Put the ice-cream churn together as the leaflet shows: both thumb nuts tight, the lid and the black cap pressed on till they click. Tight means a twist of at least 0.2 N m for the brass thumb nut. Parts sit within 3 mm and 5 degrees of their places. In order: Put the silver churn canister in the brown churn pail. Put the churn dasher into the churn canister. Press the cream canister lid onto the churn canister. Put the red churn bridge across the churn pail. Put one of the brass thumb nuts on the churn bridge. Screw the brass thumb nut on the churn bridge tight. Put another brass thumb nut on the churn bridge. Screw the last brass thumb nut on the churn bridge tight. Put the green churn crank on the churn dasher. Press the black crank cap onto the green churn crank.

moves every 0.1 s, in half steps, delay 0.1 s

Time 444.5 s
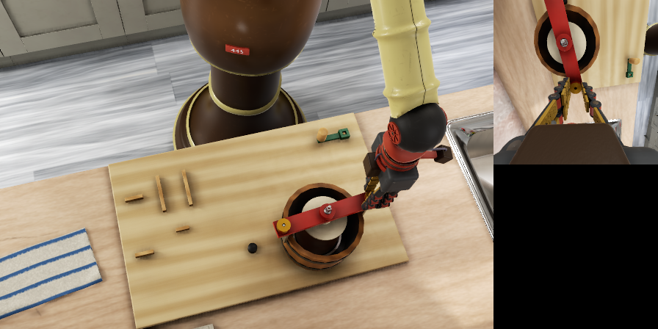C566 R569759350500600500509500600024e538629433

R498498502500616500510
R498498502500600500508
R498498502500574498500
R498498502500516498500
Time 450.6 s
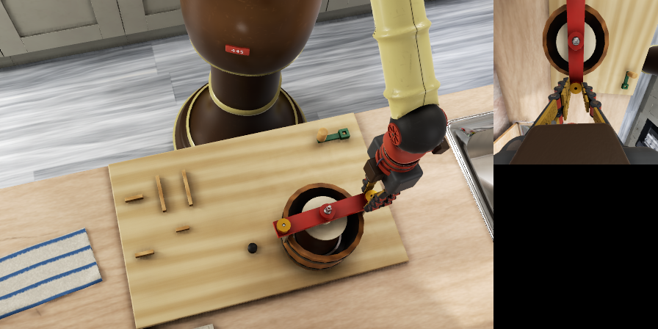C566 R569759350500600500475500597024e538629433

R499496504500620500500
R499496504500618498510
R498496502500602498508
R498496502500574500500
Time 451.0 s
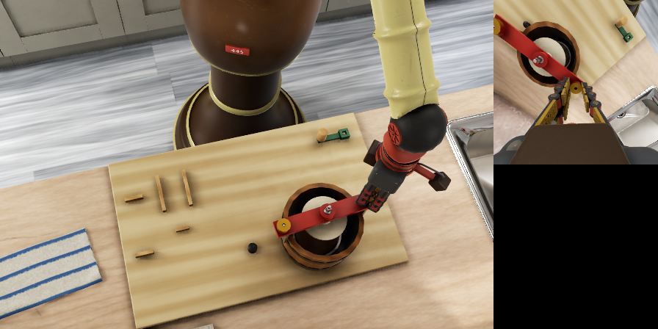C566 R569759350500600500558500581024e538629433

R498496502500516500500
R498498502500456500500
R497498503500412500500
R497496503500390500500
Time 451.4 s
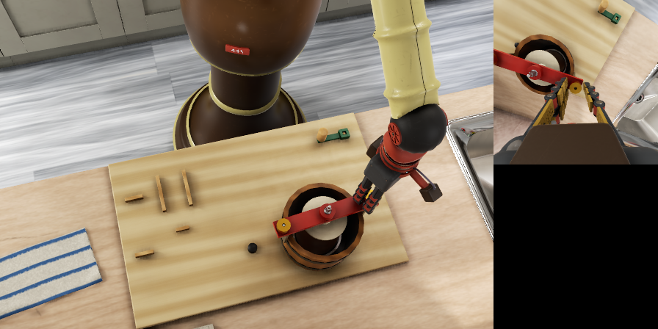C566 R569759350500600500571500571033e538630433

R498494502500380500500
R499496504500378500500
R499496504500378500500
R498496502500378500500
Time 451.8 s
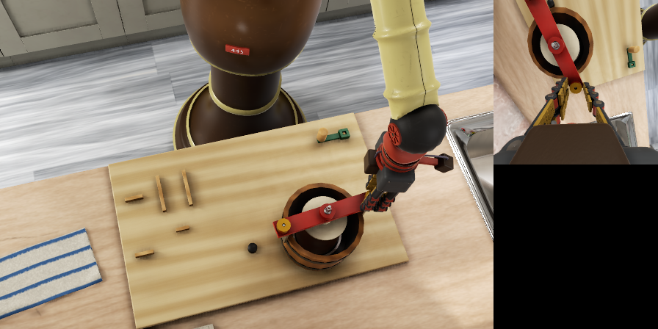C566 R569759350500600500495500600033e538630433

R498496502500378500500
R497496503500378500500
R497496503498380500500
R498496502498380500500
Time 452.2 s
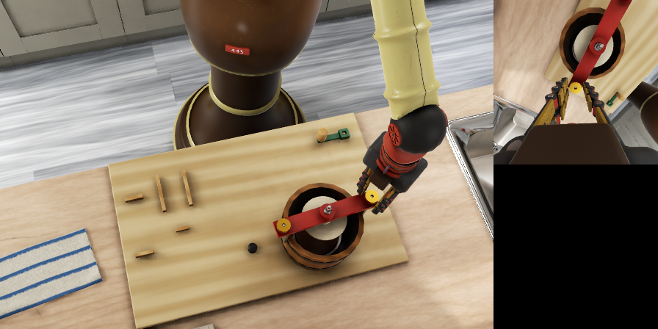C566 R569759350500600500419499559032e538630433

R499496504500378500500
R498496502500378500500
R498496502500378500500
R497498503500378500500
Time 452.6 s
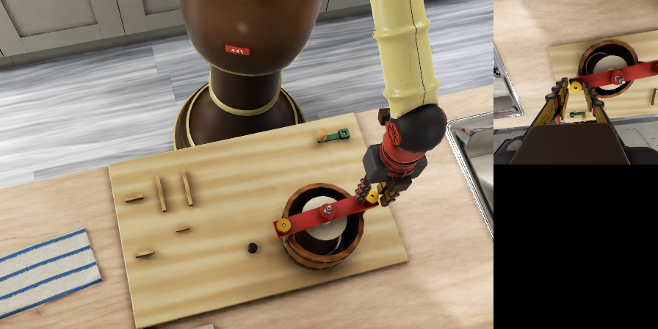C566 R569759350500600500403500474032e538629433

R497496503498378500500
R498496502498380500500
R499496504498380502500
R499496504500378502500
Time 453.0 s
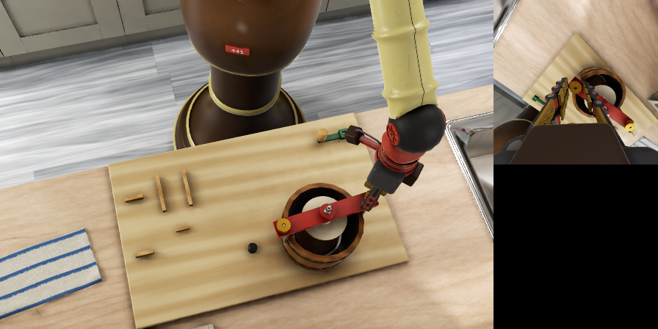C566 R569759350500600500459500409032e538629433

R498496502500378500500
R498496502500378500500
R497496503500378500500
R499496504500380500500
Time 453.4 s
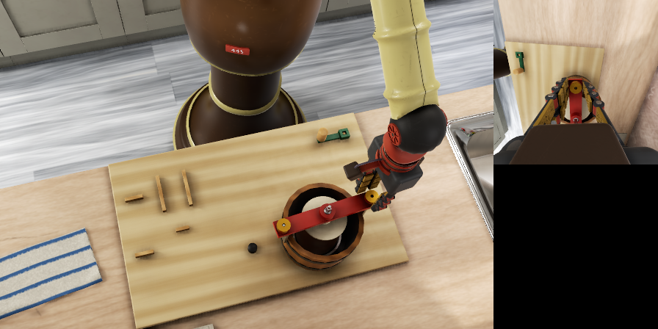C566 R569759350500600500545500411033e538630433

R498496502498380500500
R498496502498382500488
R498496502500398500500
R498496502500420500500
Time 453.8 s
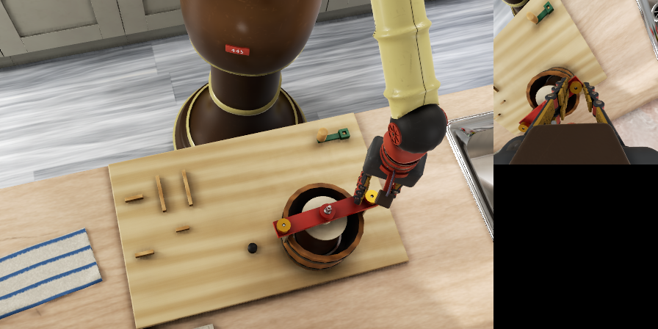C566 R569759350499600500597500477032e538630433

R497496503500454500500
R497496505
hold
hold
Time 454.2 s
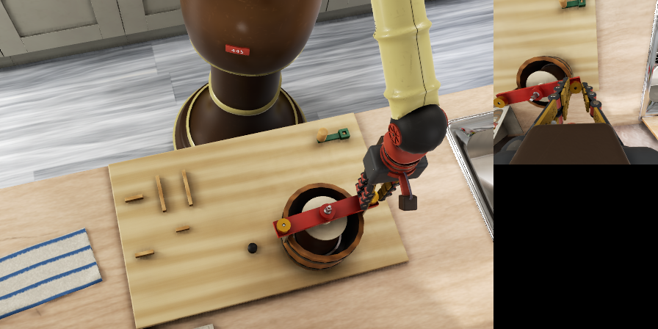C566 R569759350500600500599500515025e538630433

hold
hold
R497496505500530500500
R497496505500562500500
R497496505500592500500
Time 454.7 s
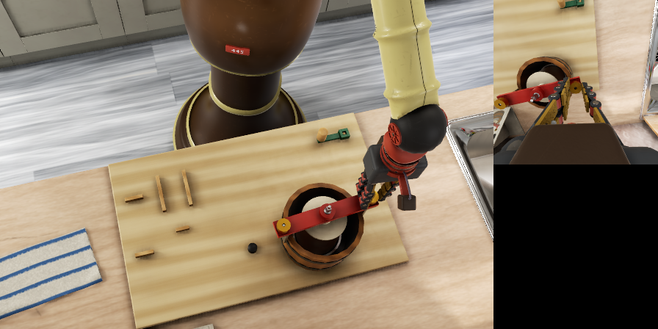C566 R569759350500600500600500507024e538629433

R497496505500612500500
R497496505500622498500
R497496505500624498500
R497496505502624498500
